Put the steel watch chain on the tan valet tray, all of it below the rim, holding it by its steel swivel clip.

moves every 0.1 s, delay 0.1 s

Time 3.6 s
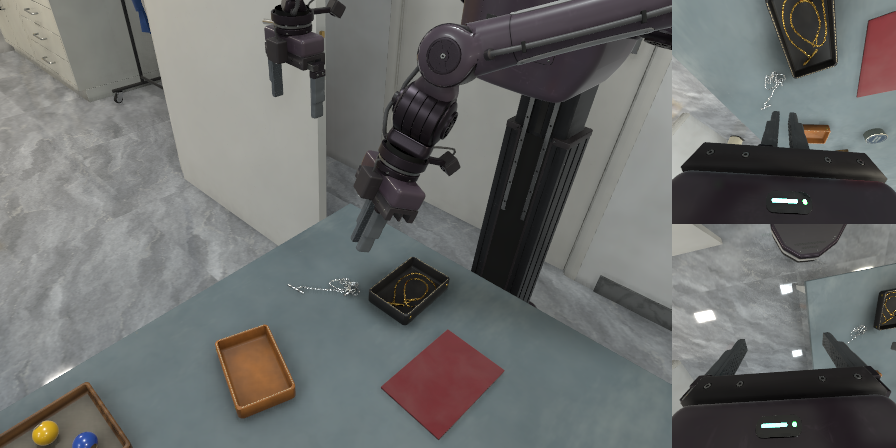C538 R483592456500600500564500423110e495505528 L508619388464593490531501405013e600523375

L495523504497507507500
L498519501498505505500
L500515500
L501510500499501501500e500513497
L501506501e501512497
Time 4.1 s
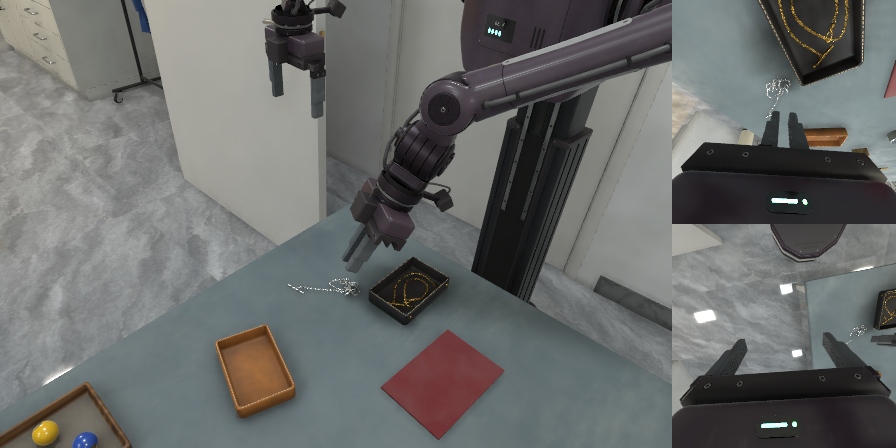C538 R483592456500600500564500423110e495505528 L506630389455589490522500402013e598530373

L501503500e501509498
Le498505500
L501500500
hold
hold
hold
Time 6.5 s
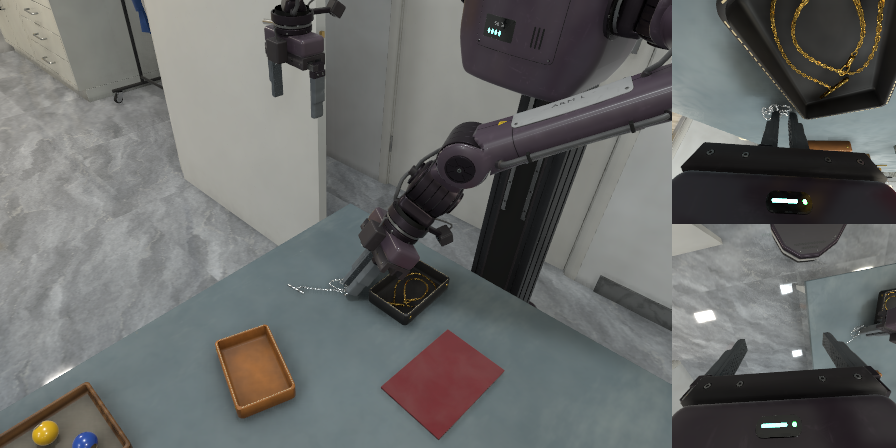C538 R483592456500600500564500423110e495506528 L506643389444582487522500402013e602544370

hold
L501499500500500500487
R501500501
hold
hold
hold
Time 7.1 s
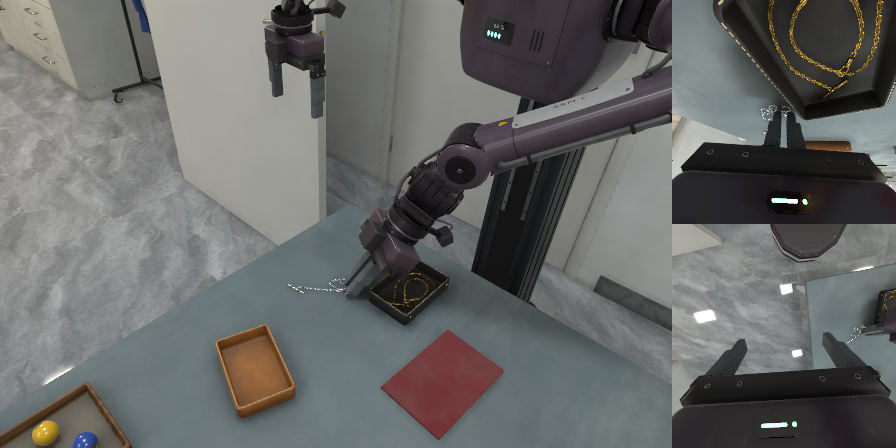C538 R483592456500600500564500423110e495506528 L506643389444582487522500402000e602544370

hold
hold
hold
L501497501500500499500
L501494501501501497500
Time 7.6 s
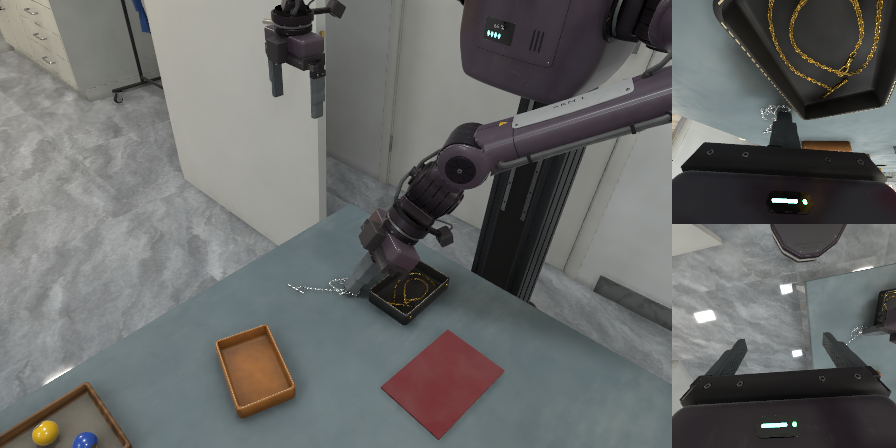C538 R483592456500600500564500423110e495506528 L506643389445582487522500402000e602544370

L499490500502502494500
L498489498502502491500
L497491499502502491500
L497493499501502493500
L498495499501501495500
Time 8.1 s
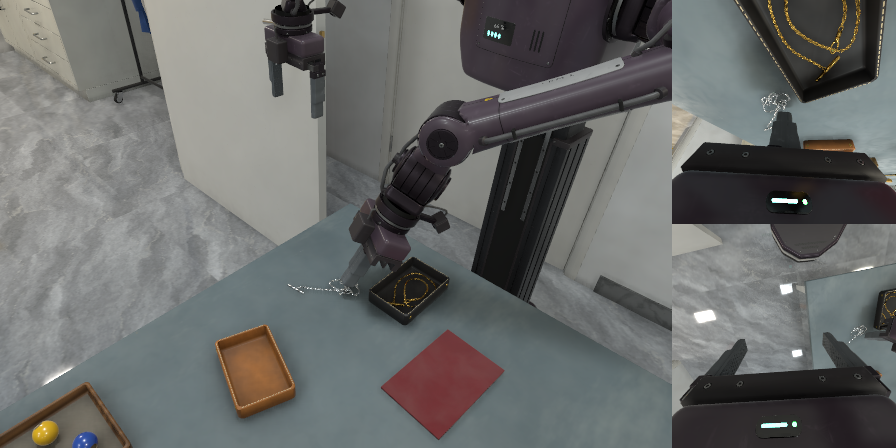C538 R482592456500600500564500423110e495506528 L505639388455589492519500402000e599540372

L499497499
L500498500500500499500
hold
hold
hold
L501502499500499500500
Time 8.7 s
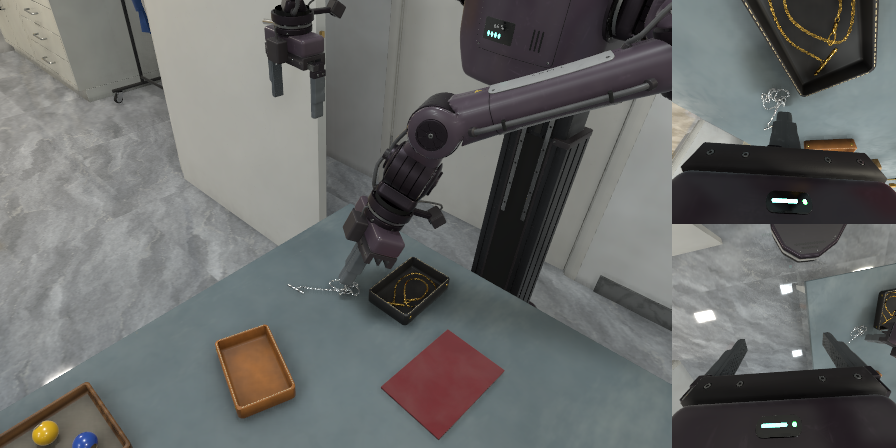C538 R483592456500600500564500423110e495506528 L504638388459591492518500402000e596539373

L502505498500498500500
L502508499500497500500
L502510499500496500500
L501509500
L501507501500499501500
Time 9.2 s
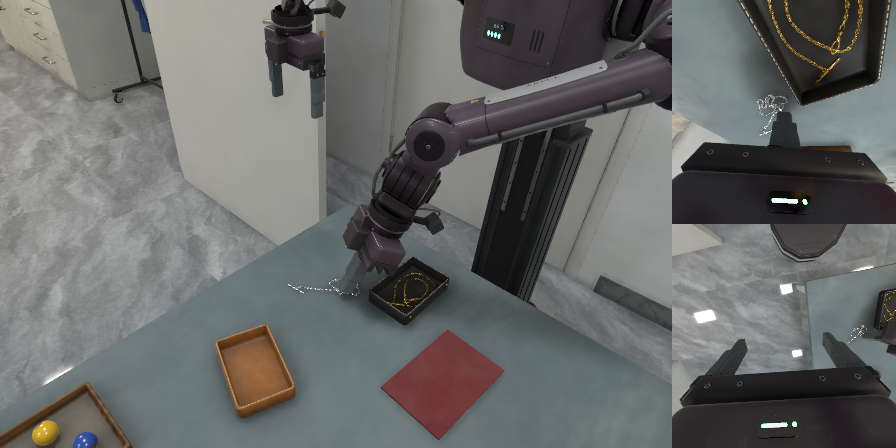C538 R483592456500600500564500423110e495506528 L504642387459591490523500403000e595541373

L501504501
L501502500
L501500498500503500500e496497502
L500500496500506500500e499496501
L499499494500510500500
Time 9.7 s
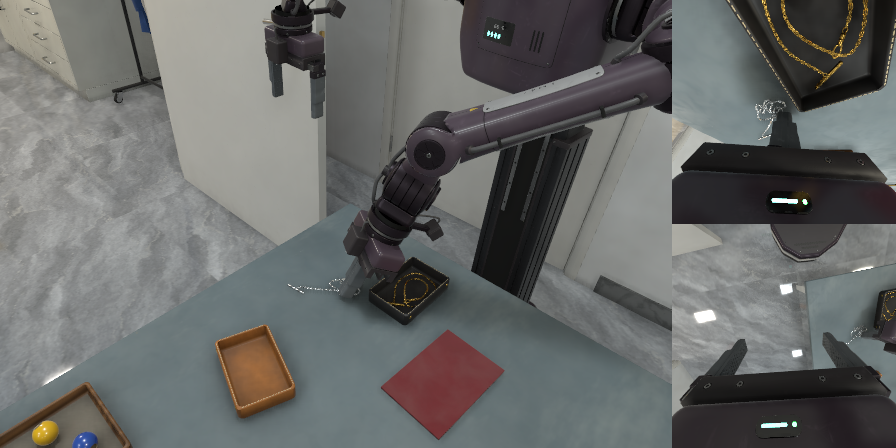C538 R483592456500600500564500423110e495506528 L504644386458591492519500402000e595542373

L499499492500514500500
L499499490500516500500
L499499490500516500500
L499499493500512500500
L499498496500508501500
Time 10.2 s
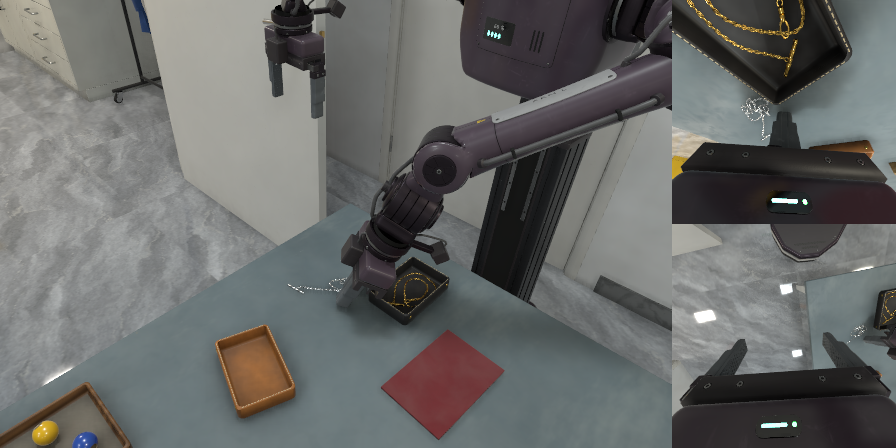C538 R483592456500600500564500423110e495506528 L503644382458591503494500400000e596541372

L500496498
L502493499500501499516
L503491501499500492500
L505490502498500485500
L506491503497500476500
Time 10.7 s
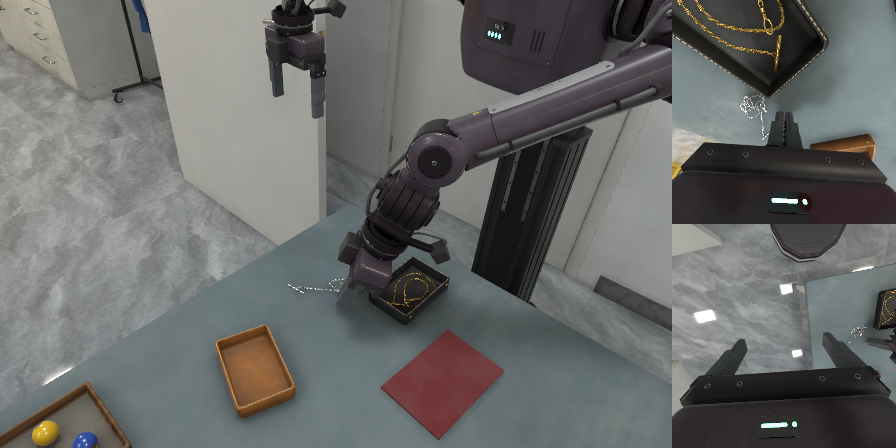C538 R483592455500600500564500423110e495506528 L503641381465594504489500401009e595539373

L508493503497500471500
L506493504498499479500
L504495503499499489500
L504497501
hold
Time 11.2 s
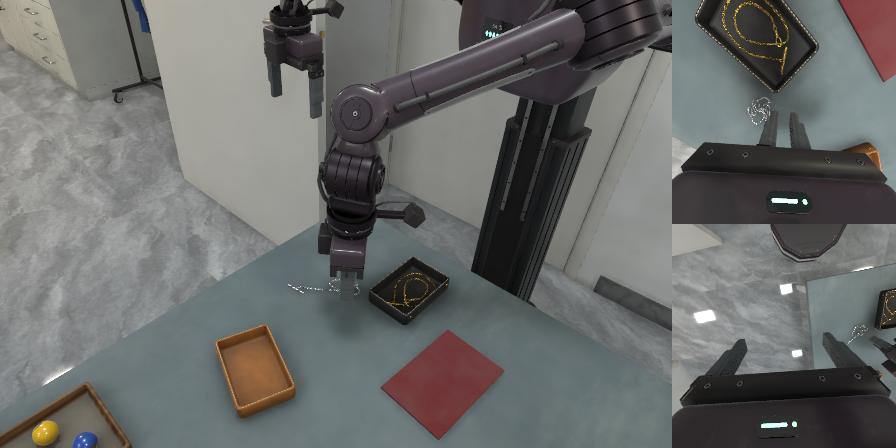C538 R482592456500600500564500423110e495506528 L505638382500600500489500401016e575536389

hold
hold
hold
hold
hold
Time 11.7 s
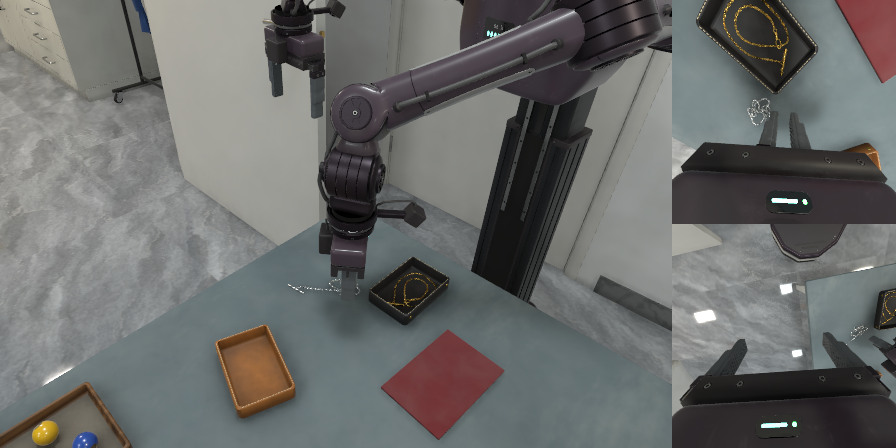C538 R482592456500600500564500423110e495506528 L506638382500600500489500401016e575536389

L501502503500495500500
L499505505500489500500
L498509506500482500500
L499511506500479500500
L500511504500484500500
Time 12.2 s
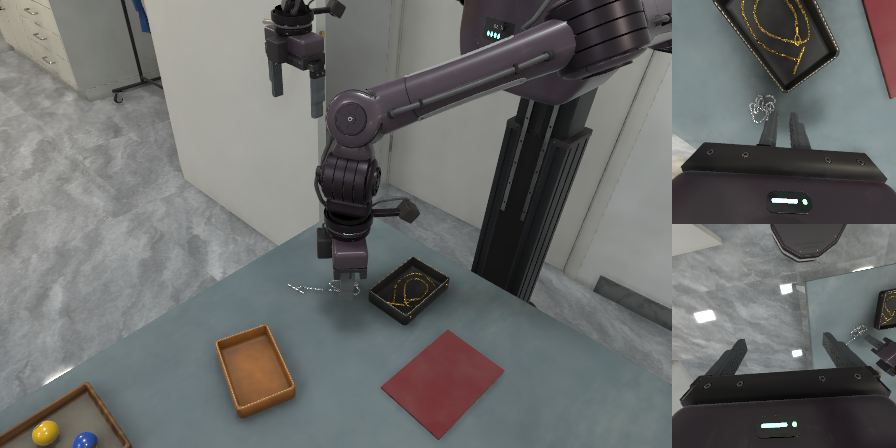C538 R482592456500600500564500423110e495506528 L504641384500600500510500400016e574539390

L501509502500492500500
L502506501500497500500
L502503500
hold
hold
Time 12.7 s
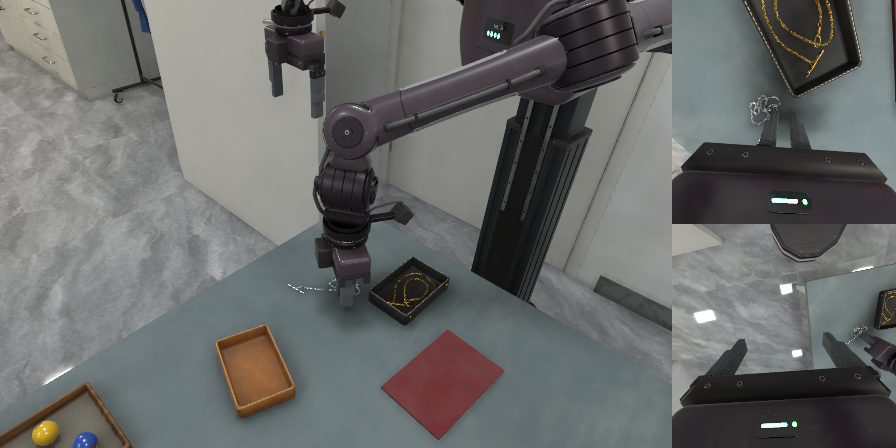C538 R483592456500600500564500423110e495506528 L504645385500600500521500402016e573544391

hold
L501501498500503500500
L500501496500506500500
L499501493499510500500
L498501490499513500500
L497501488500514500500
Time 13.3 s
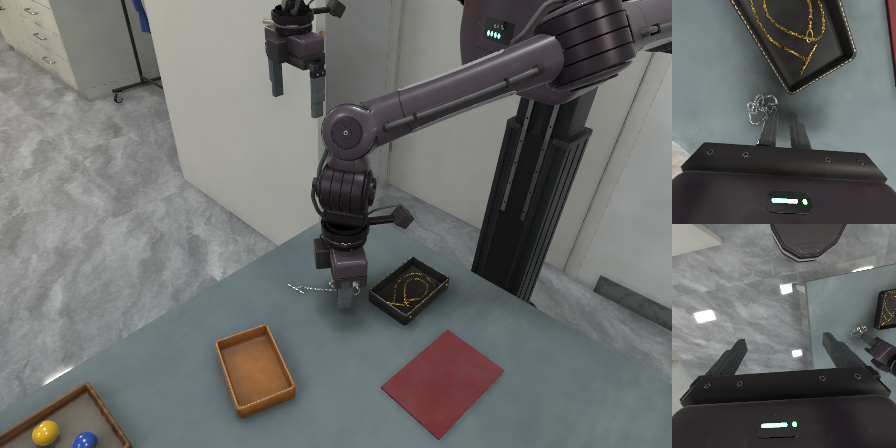C538 R483592456500600500564500423110e495506528 L503645383500600500510500400016e572544393

L498501489500514500500e493510508
L499500493499511501500e497511504
L500498497499507501500e496507502
L502495499
L503492501500501500500
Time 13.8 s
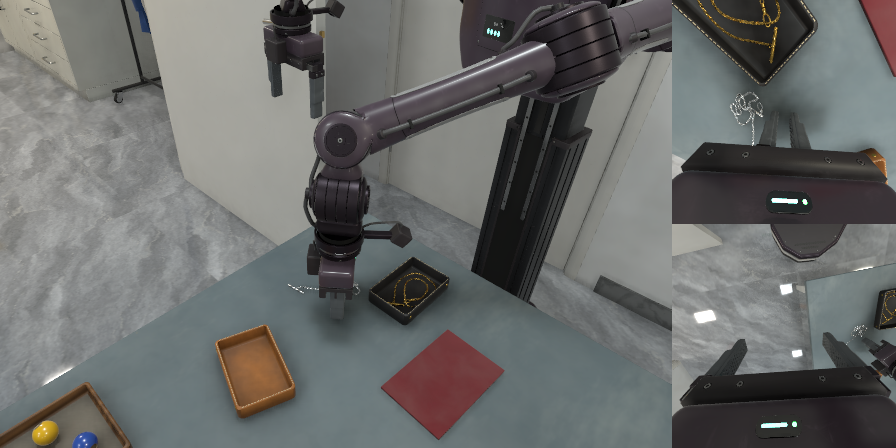C538 R482592455500600500564500423110e495506528 L501645379500600500491500400016e571546394

L506489503
L508489505
L509492506
L510496506
L507497505
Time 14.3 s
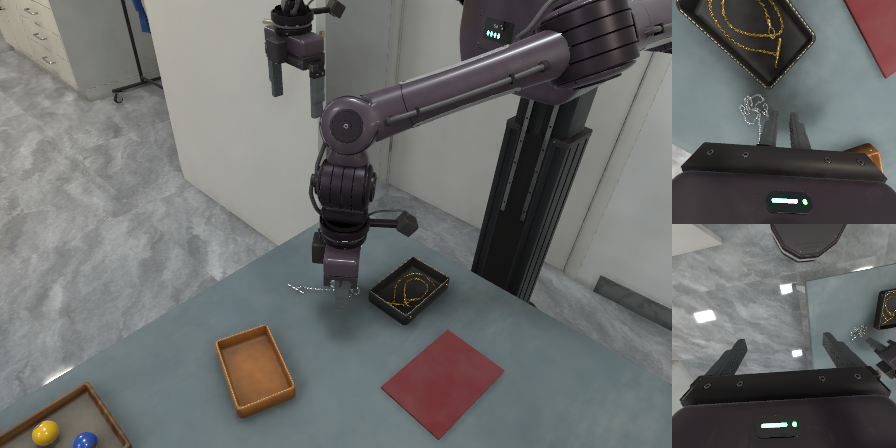C538 R482592456500600500564500423110e495506528 L504641380500600500490500401016e574543390

L505498503
hold
hold
hold
L502501503500498504500
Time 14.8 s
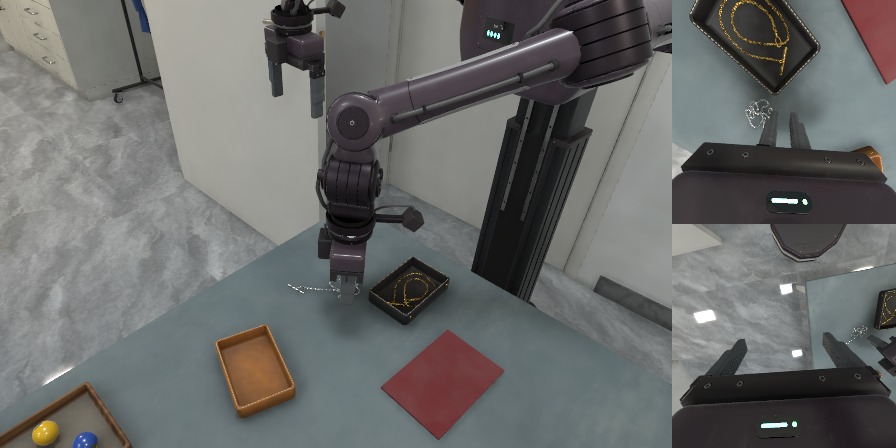C538 R482592456500600500564500423110e495506528 L505640382500600500490500401016e575542389

L502502506500495509500
L501502506499490516500
L499501506499486523500
L499499506499486523500
L499498505500489519500
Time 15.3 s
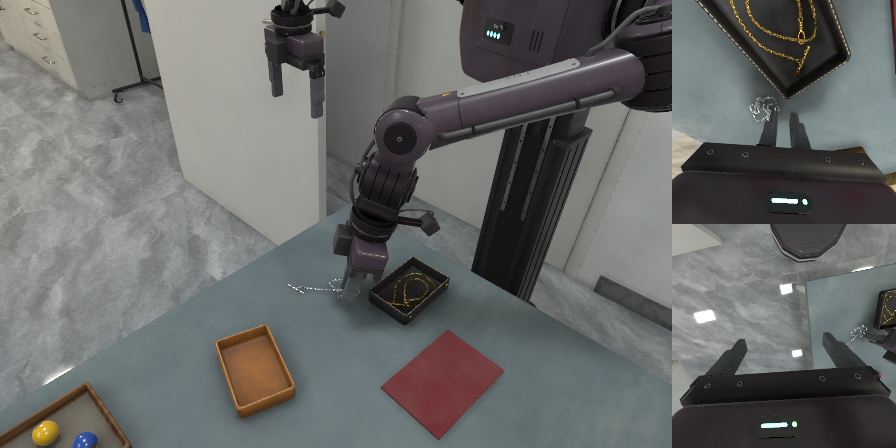C538 R483592456500600500564500423110e495506528 L505641385469595495510498400016e593544374

L499499504500493512500
L500500503500497506500
L501500502500499503500
hold
hold
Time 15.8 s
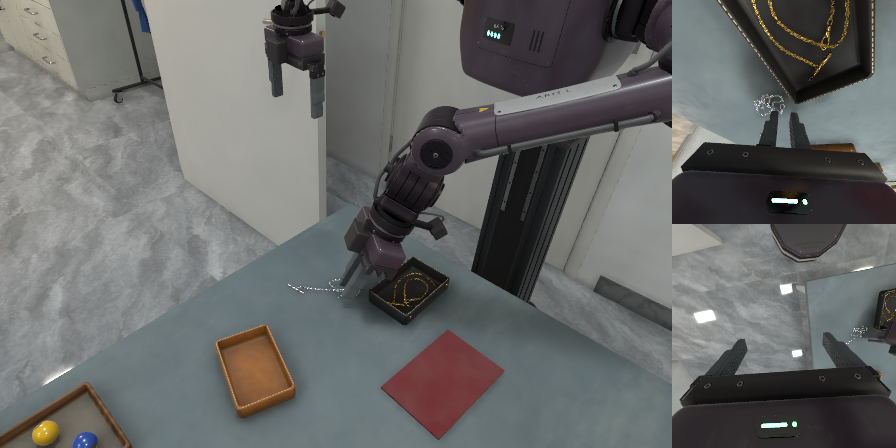C538 R482592456500600500564500423110e495506528 L505641386458590493517500401016e599546371

hold
L501502500
L501505500
L501506500500501500500
L501506500
L501504501
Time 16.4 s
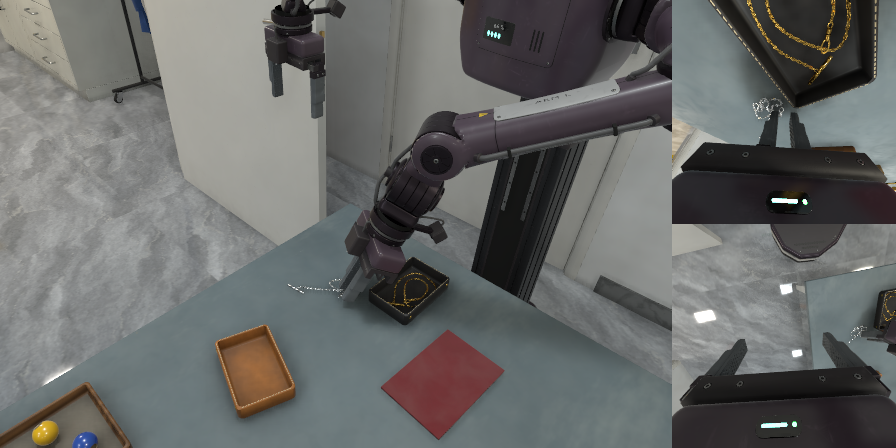C538 R483592456500600500564500423110e495506528 L505643386458590493516500401016e599547371

L501502501
L501502503
L500502505
hold
L501502503
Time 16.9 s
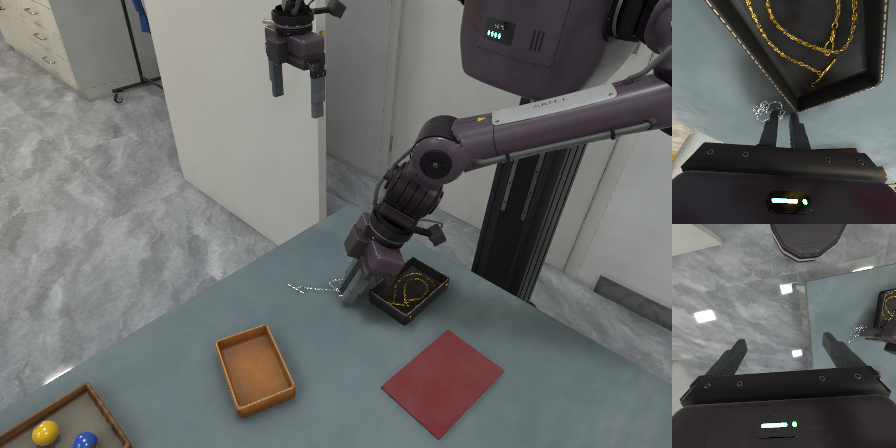C538 R483592456500600500564500423110e495506528 L504644387458590493516500401016e598548371

L500502501
L500502499
L500502498
hold
hold
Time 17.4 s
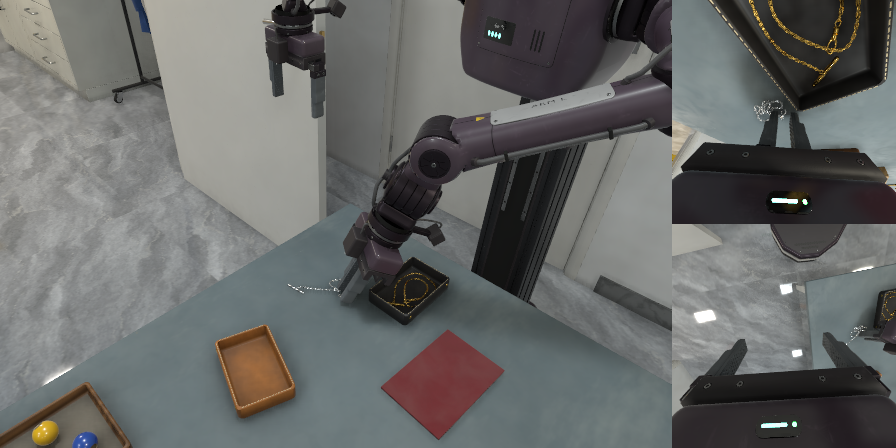C538 R483592456500600500564500423110e495506528 L504644387458590494516501401016e598549372

hold
L500502498
L500502497499500499484
L500502497
hold
hold
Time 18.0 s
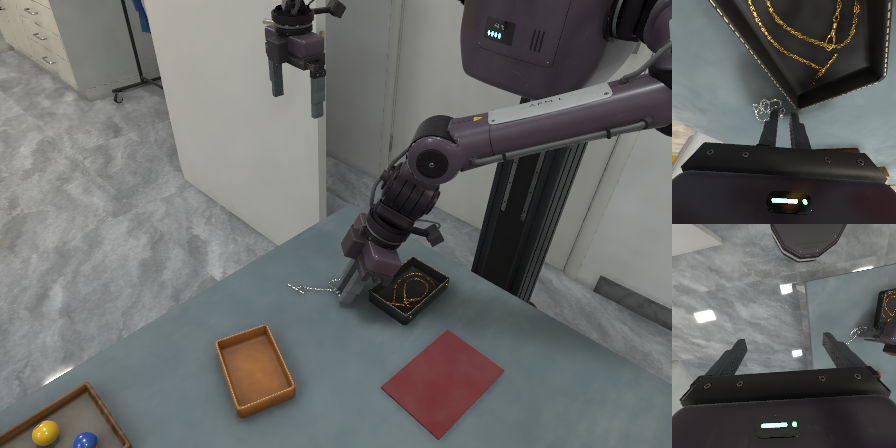C538 R483592456500600500564500423110e495506528 L503644386458591494515500401016e598549372

hold
hold
hold
hold
hold
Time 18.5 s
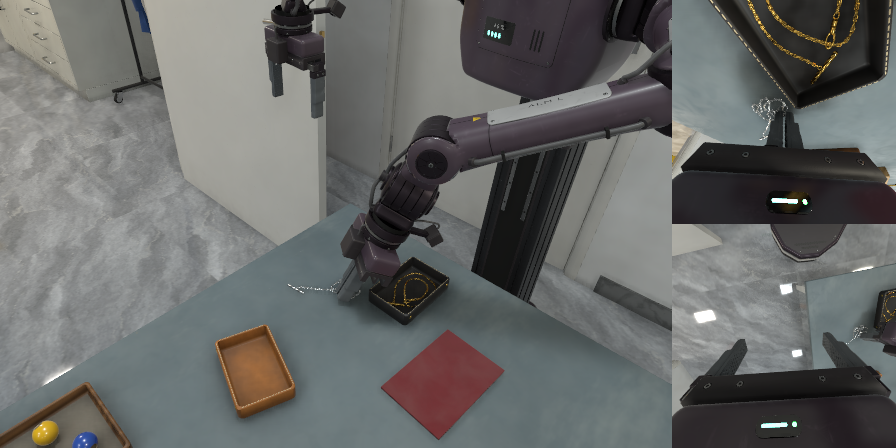C538 R483592456500600500564500423110e495506528 L503644386458591494515500401003e597549372

hold
L502497500
L501490500
L499479501500500501500
L498469502e501484500
L495460503499499502500e499480501
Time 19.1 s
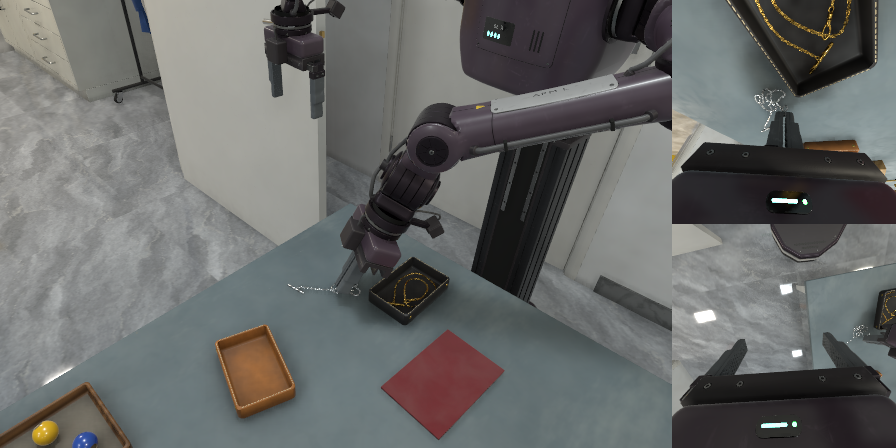C538 R482592455500600500564500423110e495506528 L502636386458590493516500401003e599544371

L491454504497499504500e501481501
L486451505496500507500e499481502
L483451506495499508500e499483503
L481450506495499510500e497483504
L481450507494499510500e496483505
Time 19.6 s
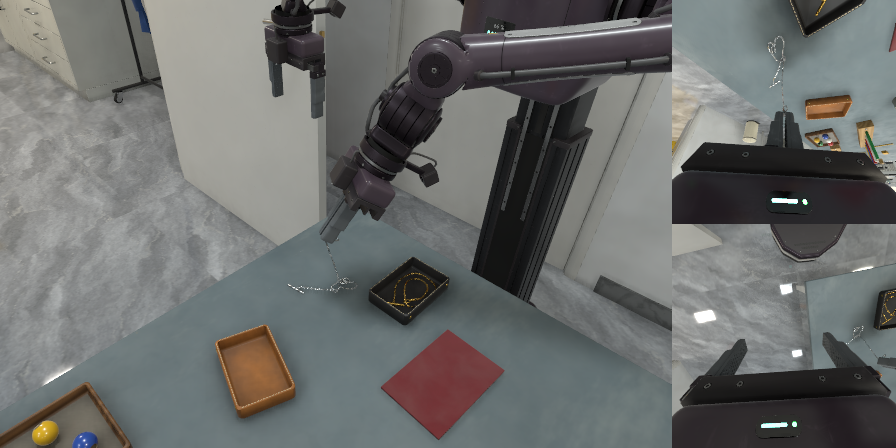C538 R483592456500600500564500423110e495506528 L495612389448584487517496402003e599535372

L482450506494499510500e495483506
L483451506495499509500e496484506
L487454505496500508500e498486505
L492459503497500506500e499486505
L497466501498500503500
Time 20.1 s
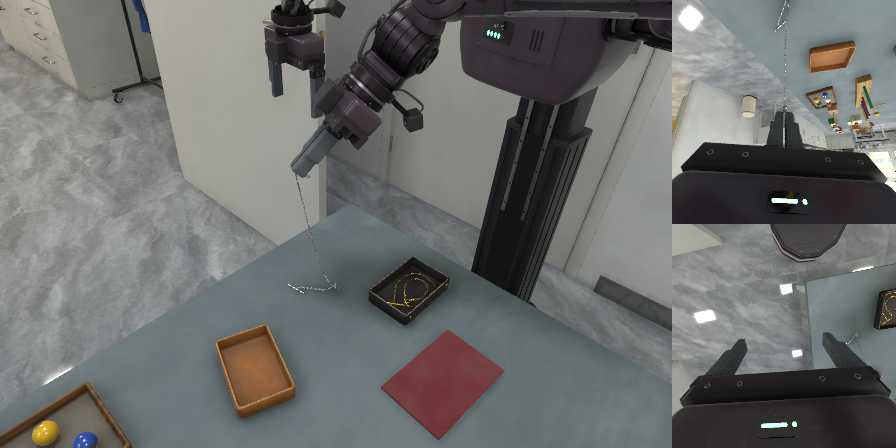C538 R482592456500600500564500423110e495506528 L486586392435573479520490402003e599526374

L499472501499500502500
L500482500
L501489500
hold
hold
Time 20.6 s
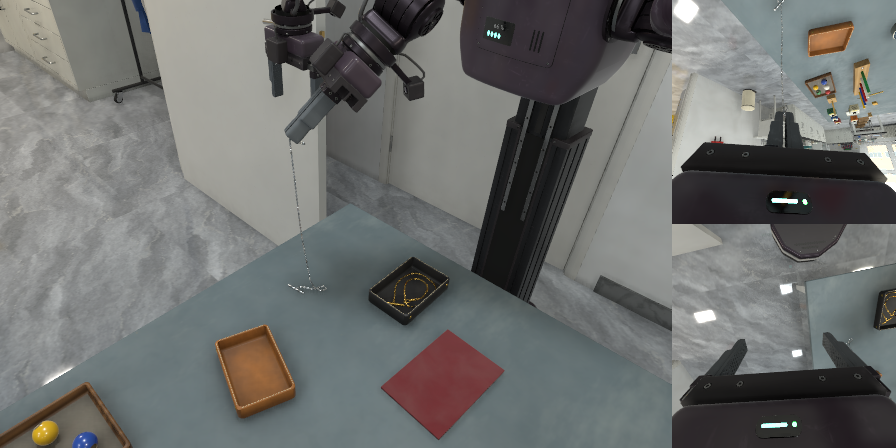C538 R482592456500600500564500423110e495506528 L485575392433571478520489403003e599521376

hold
hold
hold
hold
hold
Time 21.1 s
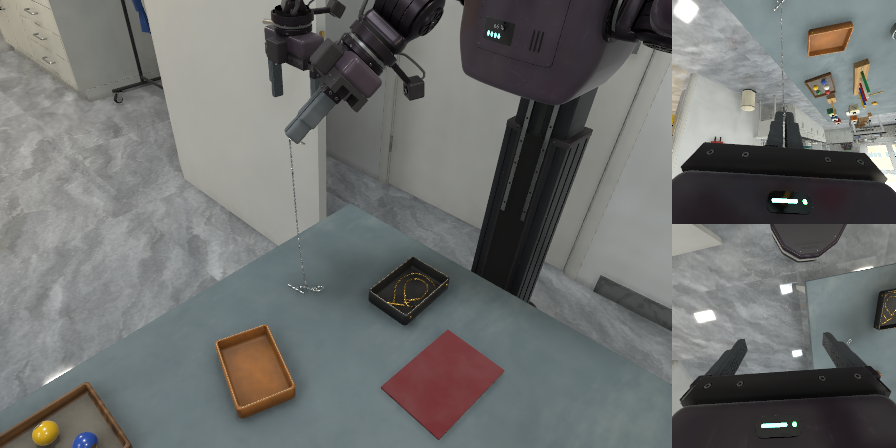C538 R483592456500600500564500423110e495506528 L485575392433571478520489403003e599521376

hold
hold
hold
hold
hold
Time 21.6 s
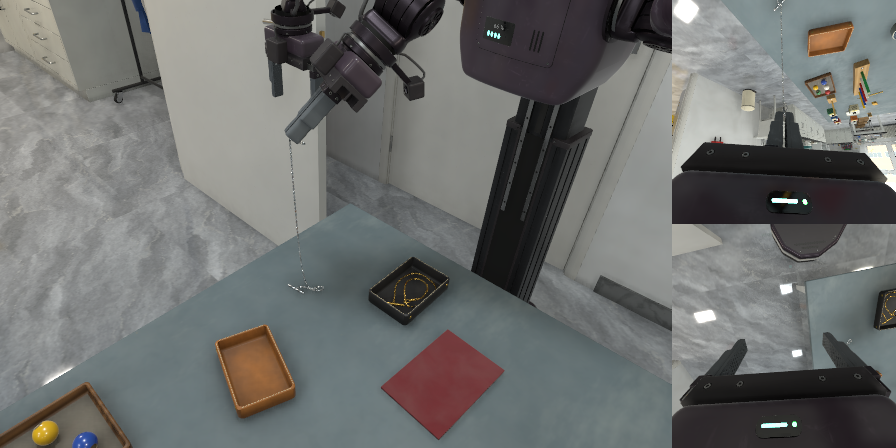C538 R482592456500600500564500423110e495506528 L485575392433571478520489403003e599521376

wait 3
L501493501
L501485501
L502476500
L502470500e500487506
L502465500e500484508
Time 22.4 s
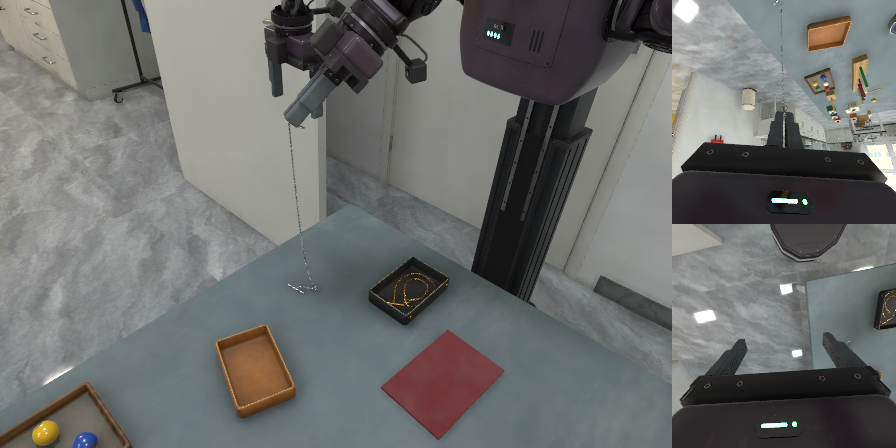C538 R482592456500600500564500423110e495506528 L485566392433571478520489403003e600517377

L501461501e499484509
L500462499e497485509
L499465496499499500500
L498467492
L497468490499500500500
